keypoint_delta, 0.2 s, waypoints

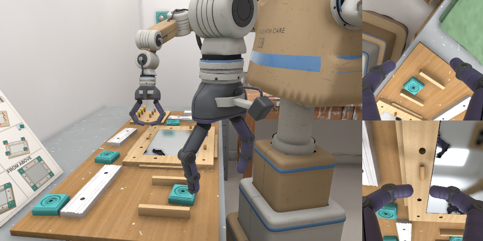R -128 298 872, -3 97 -22, 99 0 -12, 20, tips 0 -20 129, 0 16 130. L 54 203 355, 0 100 0, -84 0 -54, 80, tips 0 48 146, 0 -48 146. Base. Camera 374, -1 30 95, 100 3 0

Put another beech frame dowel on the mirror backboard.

R500500500495500501504500500t500501501i500503501 L500500500496500497504500502t500500500i500500500
